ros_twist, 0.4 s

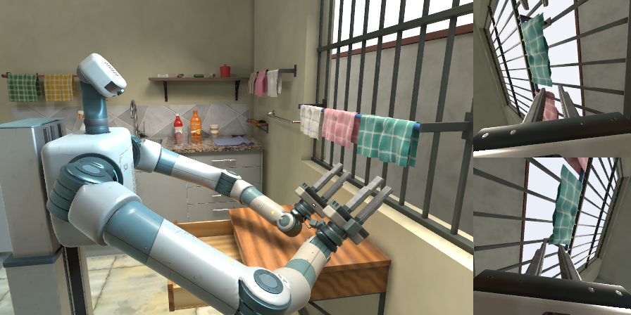R 826 -193 1104, 71 -1 71, -71 1 71, 31. L 821 13 1091, 71 0 70, 70 0 -71, 32. Base. Camera 307 -906 1372, 16 96 -23, 99 -16 -1

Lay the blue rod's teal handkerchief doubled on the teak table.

right_twist: {linear: {x: 0.043, y: 0.001, z: 0.058}, angular: {x: 0.00, y: 0.00, z: 0.00}}
right_gripper: {position: 0.031}
left_twist: {linear: {x: 0.045, y: 0.001, z: 0.059}, angular: {x: 0.00, y: 0.00, z: -0.02}}
left_gripper: {position: 0.029}
cmd_vel: {linear: {x: 0.000, y: 0.000}, angular: {z: 0.000}}
